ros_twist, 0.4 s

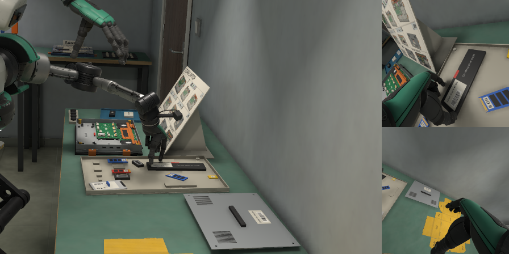R 438 -196 444, 0 0 -100, 100 0 0, 96, tips 15 -12 123, 21 106 124, 4 106 125, -13 107 122, -28 104 102. L 539 280 30, -4 -16 -99, -26 -95 17, 47, tips 15 -4 124, 15 -89 124, 7 -43 74, -10 -40 66, -22 -39 59. Base. Camera 729 -1482 658, -4 96 -27, 99 7 8

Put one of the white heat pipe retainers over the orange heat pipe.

right_twist: {linear: {x: 0.000, y: 0.000, z: 0.000}, angular: {x: 0.00, y: 0.00, z: 0.00}}
right_gripper: {position: 0.096}
right_thumb: {thumb_x: 0.000, thumb_y: 0.000, thumb_z: 0.000}
right_index: {index_x: 0.000, index_y: 0.000, index_z: 0.000}
right_middle: {middle_x: 0.000, middle_y: 0.000, middle_z: 0.000}
right_ring: {ring_x: 0.000, ring_y: 0.000, ring_z: 0.000}
right_little: {little_x: 0.000, little_y: 0.000, little_z: 0.000}
left_twist: {linear: {x: -0.026, y: -0.012, z: 0.000}, angular: {x: 0.00, y: 0.00, z: 0.00}}
left_gripper: {position: 0.047}
left_thumb: {thumb_x: 0.000, thumb_y: 0.000, thumb_z: 0.000}
left_index: {index_x: 0.000, index_y: 0.000, index_z: 0.000}
left_middle: {middle_x: 0.000, middle_y: 0.000, middle_z: 0.000}
left_ring: {ring_x: 0.000, ring_y: 0.000, ring_z: 0.000}
left_little: {little_x: 0.000, little_y: 0.000, little_z: 0.000}
cmd_vel: {linear: {x: 0.000, y: 0.000}, angular: {z: 0.000}}
